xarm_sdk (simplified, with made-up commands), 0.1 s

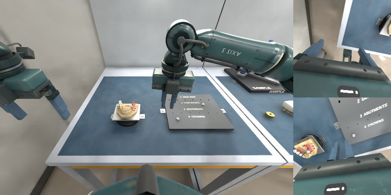R 394 -72 83, 0 1 -100, -15 -99 -1, 18. L 311 277 124, 0 0 -100, 0 -100 0, 110. Base. Head 0 40. Camera 114 0 347, 77 0 -64, 0 -100 0
right.set_servo_cartesian([394.0, -72.1, 83.4, -179.4, 0.3, -8.6])
right.set_gripper_position(137)
left.set_servo_cartesian([311.3, 276.8, 123.9, 179.9, 0.0, 0.0])
left.set_gripper_position(850)
base.move(0.0, 0.0, 0.0)
head.move(0.1, 39.9)

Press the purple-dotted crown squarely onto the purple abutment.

right.set_servo_cartesian([390.0, -107.0, 64.4, -179.9, 0.3, -5.6])
left.set_servo_cartesian([311.1, 276.8, 123.9, 180.0, 0.0, 0.0])
base.move(-0.1, -0.1, 0.0)
